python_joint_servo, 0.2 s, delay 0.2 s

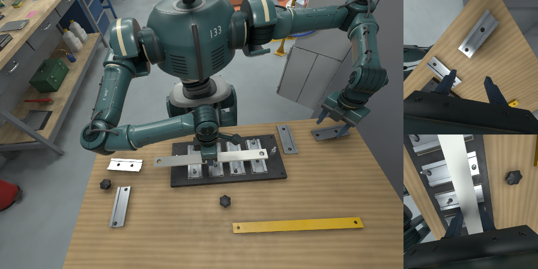R joints 74 19 -82 109 -103 98 4, 368 -17 1001, 0 -1 -100, 99 -11 0, 35. L joints 89 89 -93 117 88 -86 -34, 348 413 1025, 0 0 -100, 89 46 0, 64. Torso joints 481. Base. Camera 679 -38 1601, -57 1 -82, 15 98 -9
right.servo_j([1.292, 0.340, -1.432, 1.908, -1.804, 1.702, 0.072])
right.gripper.move(0.035)
left.servo_j([1.554, 1.555, -1.631, 2.048, 1.540, -1.501, -0.600])
left.gripper.move(0.064)
torso.move(0.481)
base.move(0.000, 0.000, 0.000)

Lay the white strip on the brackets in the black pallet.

right.servo_j([1.290, 0.173, -1.450, 1.848, -1.818, 1.707, 0.178])
right.gripper.move(0.024)
left.servo_j([1.544, 1.592, -1.619, 1.991, 1.537, -1.503, -0.652])
